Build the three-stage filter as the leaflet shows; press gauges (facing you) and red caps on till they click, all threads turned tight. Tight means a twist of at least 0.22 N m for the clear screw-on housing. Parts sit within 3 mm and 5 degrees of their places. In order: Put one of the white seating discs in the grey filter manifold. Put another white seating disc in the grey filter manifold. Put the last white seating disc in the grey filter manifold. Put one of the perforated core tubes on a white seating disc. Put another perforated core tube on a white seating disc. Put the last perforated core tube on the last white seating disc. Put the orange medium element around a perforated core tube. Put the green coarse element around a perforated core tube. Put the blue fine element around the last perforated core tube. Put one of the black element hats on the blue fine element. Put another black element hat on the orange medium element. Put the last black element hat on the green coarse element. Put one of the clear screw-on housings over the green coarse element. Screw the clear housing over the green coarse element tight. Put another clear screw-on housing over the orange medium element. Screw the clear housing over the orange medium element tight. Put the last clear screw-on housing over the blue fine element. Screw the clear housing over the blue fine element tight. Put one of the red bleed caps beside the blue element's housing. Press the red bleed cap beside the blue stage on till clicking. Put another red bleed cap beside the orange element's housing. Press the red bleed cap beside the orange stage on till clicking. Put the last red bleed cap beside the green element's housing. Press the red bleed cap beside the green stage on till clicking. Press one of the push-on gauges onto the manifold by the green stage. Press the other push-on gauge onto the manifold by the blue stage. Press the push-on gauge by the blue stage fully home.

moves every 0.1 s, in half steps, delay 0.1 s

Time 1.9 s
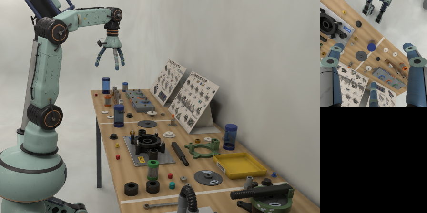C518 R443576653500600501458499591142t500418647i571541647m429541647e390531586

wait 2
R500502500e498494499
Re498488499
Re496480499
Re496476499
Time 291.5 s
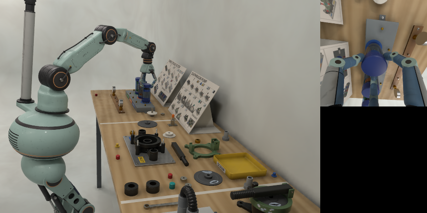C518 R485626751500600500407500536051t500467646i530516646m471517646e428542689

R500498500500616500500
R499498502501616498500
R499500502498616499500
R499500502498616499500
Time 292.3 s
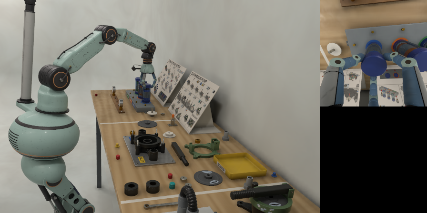C518 R485626751500600500552500586051t500467646i530516646m471516646e428542689

R500498503501616498500
R500498503501618498500
R502500501500616500500i473486488m527486487
R502500501498616499500
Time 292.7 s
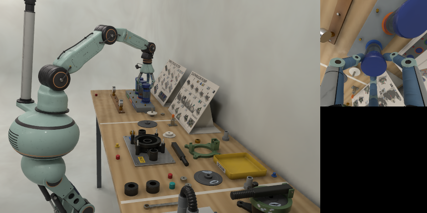C518 R485626751500600500599500515051t500467646i529517646m470516646e428541689

R502498501498616499500
R502498501498618499500
R502500501501618498500
R502500501501616498500
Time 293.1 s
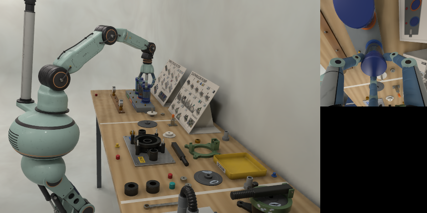C518 R485626751500600500575500434051t500468646i529517646m471517646e428541689

R502498501498616499500
R502498501498616499500
R502500501498616499500
R501498498500616500500
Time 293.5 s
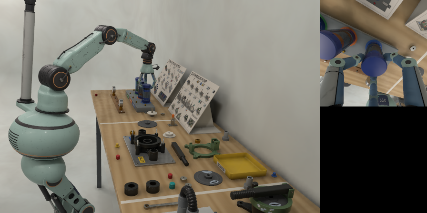C518 R485626751500600500497500400051t500468646i529517646m471517646e428542689

R501498498500608500500
R500498500498568499500
R500498500
R500498500500504500500
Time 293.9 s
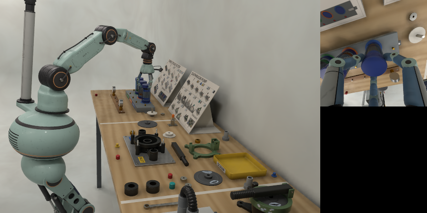C518 R485626751500600500448500415051t500468646i530517646m471517646e428542689

hold
Rt500516494i479489491m522489491
R500498500500498500500t500506498i492496498m508496498
Rt500499500i501500500m499500500
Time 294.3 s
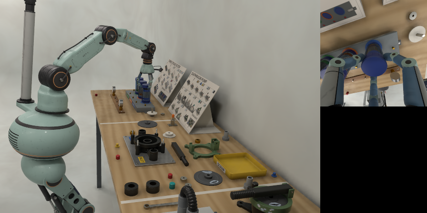C518 R485626751500600500448500415052t500468646i530517646m470517646e428542689

R501498498500496500500t500497500i503501500m497501500
R501500498500484500500t500495500i504502500m496502500
R500500500500444500500t500493500i505503500m496503500
R498500499500404500500i503502500m496503500
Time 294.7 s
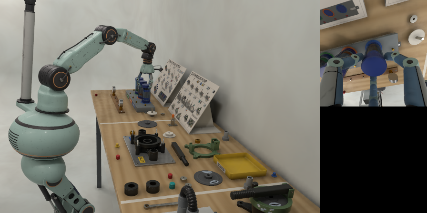C518 R485626751500600500465500406061t500462646i534519646m466519647e428542689

R498500499502386501500t500497500m498501500
R500500500500384503500
R500502500499382502500
R500502500500382500500
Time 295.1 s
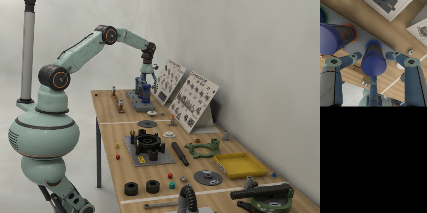C518 R485626751500600500539500408066t500459646i535520646m464520647e428542689

R500500500502380501500m501500500
R500498500502382501500
R500500500502382501500
R500500500500382500500
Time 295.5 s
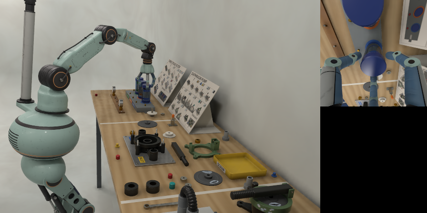C518 R485626751500600500599500485066t500459646i535520646m465520647e428541689

R500502500499382502500
R500500500499382502500
R502500501502380501500
R500500500502380501500
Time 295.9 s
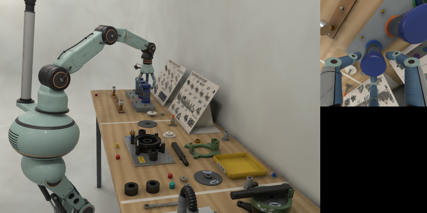C518 R485626751500600500581500559066t500459646i535520646m465520647e428542689

R500500500500382500500
R500500500500382500500
R500500500499382502500
R500500500499384502500
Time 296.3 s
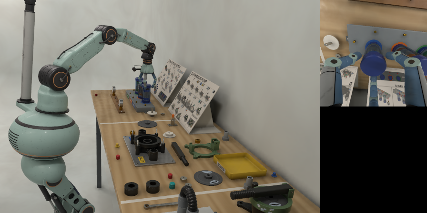C518 R485626751500600500493500600066t500459646i535520646m465520647e428542689

R500500500500382500500
R500500500502380501500
R500500500502382501500
R500500500500382500500
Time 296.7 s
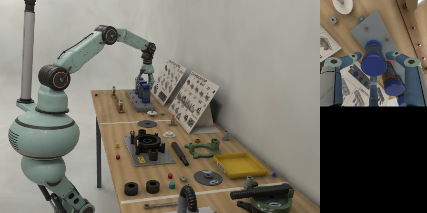C518 R485626751500600500425500566066t500459646i535520646m465520647e428542689

R500500500500382500500
R500500500500382500500
R500500500500382500500
R500500500500390500500
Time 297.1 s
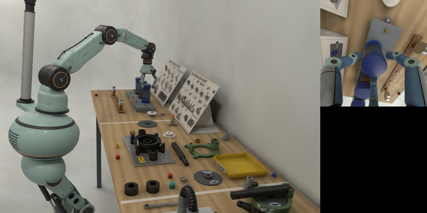C518 R485626751500600500401500483066t500459646i535520646m465520647e428542689

R500500500500430500500
hold
hold
hold
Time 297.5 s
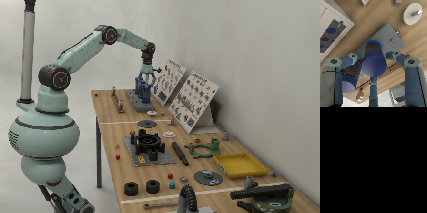C518 R485626751501600500417500444066t500459646i535520646m465520647e428541689

Rt500504500i496498500m504497500
R500500500500502500500
R500500500500506500500t500504500i496498500m504497500
R500500500500510500500t500504500i496498500m505498500
R500500500500518500500t500504500i496498500m505498500
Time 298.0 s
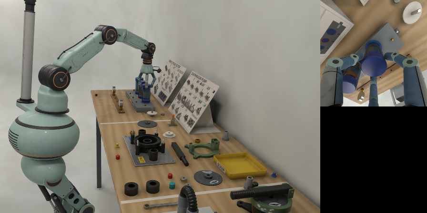C518 R485626751501600500415500447057t500463646i532519646m468518647e428541689

R500500500500532500500t500504500i501500500m501500500
R500502500500566500500t500501500i498499500m502498499
R500502500500598500500t500508498i488494497m512492496
R500500500500612500500t500516495i477488491m522486491
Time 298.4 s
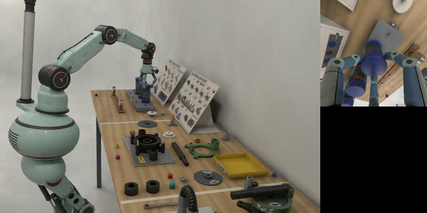C518 R485626751500600500400500492054t500466647i531517647m471518647e428542689

R500500500500618500500t500522492i471484487m527483487
R500500500500618500500i472485487
R500500500498616499500
R500500500498616499500
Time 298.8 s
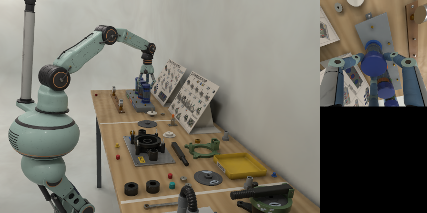C518 R485627751500600500430500571051t500467646i530517646m472517646e428542689

R500500500500618500500t500521492
R500500500500616500500
R500500500500616500500
R499500502498614499500
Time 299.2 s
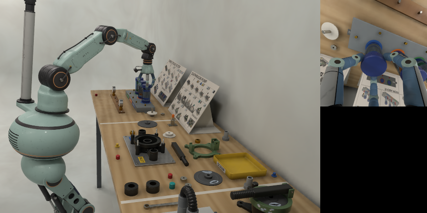C518 R485627751500600500500500600051t500466646i530517646m472517646e428542689

R499500502498614499500
R499500502501616498500
R500500500501618498500
R500500500500616500500
